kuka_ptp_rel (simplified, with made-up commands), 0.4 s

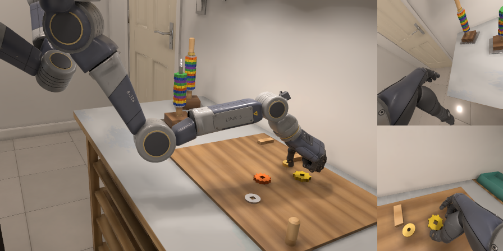R joints 67 38 -18 63 5 -58 42, 431 -698 51, 36 4 -93, 10 -99 0, 39, tips 15 10 124, 15 84 125, 6 43 74, -10 41 66, -21 40 59. L joints -53 62 61 113 -45 -97 -37, 489 163 240, 0 0 -100, -100 0 0, 96, tips 15 12 123, 21 -106 124, 4 -106 125, -13 -107 122, -28 -104 102. Torso joints 559. Base. Camera -504 -727 501, 86 36 -37, 40 -91 5

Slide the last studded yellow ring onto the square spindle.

R: PTP_REL {A1 -0.35, A2 -1.05, A3 0.14, A4 -3.00, A5 -0.64, A6 3.98, A7 0.03}
R: GRIP(33.3)
R: SET_thumb({thumb_x 0.1, thumb_y 4.2, thumb_z 0.0})
R: SET_index({index_x 0.0, index_y -4.2, index_z 0.0})
R: SET_middle({middle_x 0.0, middle_y 1.0, middle_z -0.1})
